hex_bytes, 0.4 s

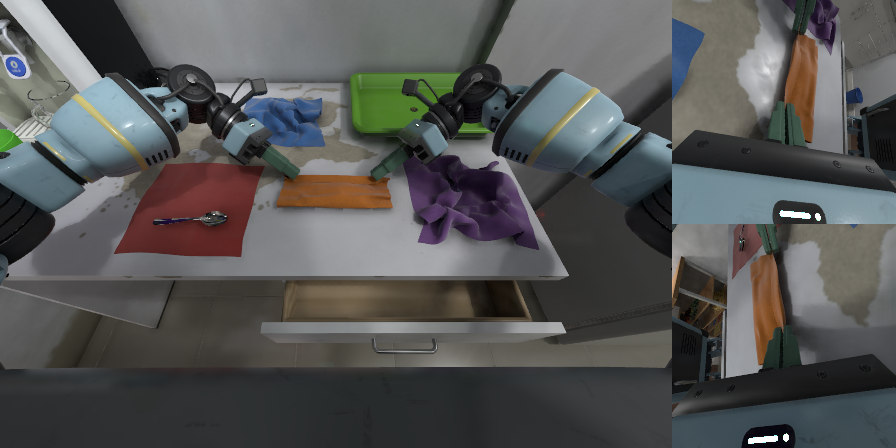R 84 348 345, -76 57 -31, 0 48 88, 2. L -87 348 348, 77 57 -30, 1 -47 -88, 2. Base. Head 0 57. Camera 496, 0 84 54, 100 0 0

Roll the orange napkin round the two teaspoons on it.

7F8809805800800800F707F27F480A80A80080BF72800800800800800
